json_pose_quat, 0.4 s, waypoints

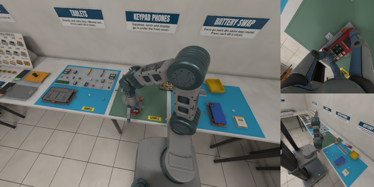R 356 265 54, 0 0 -100, -5 -100 0, 0, tips 0 -5 157, 97 0 156, 0 9 158, -98 0 156. Base. Camera 13 171 693, 59 6 -81, 11 -99 0
{"arm": {"position": [0.356, 0.265, 0.054], "rotation": [0.002, -1.000, 0.023, 0.002], "gripper": 0.000, "thumb": [0.000, -0.005, 0.157], "index": [0.097, 0.000, 0.156], "middle": [0.000, 0.009, 0.158], "ring": [-0.098, 0.000, 0.156]}, "base": [0.000, 0.000, 0.000]}

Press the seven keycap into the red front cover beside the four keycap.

{"arm": {"position": [0.356, 0.265, 0.042], "thumb": [0.000, 0.015, 0.144], "middle": [0.000, -0.022, 0.136], "ring": [-0.097, 0.000, 0.156]}}
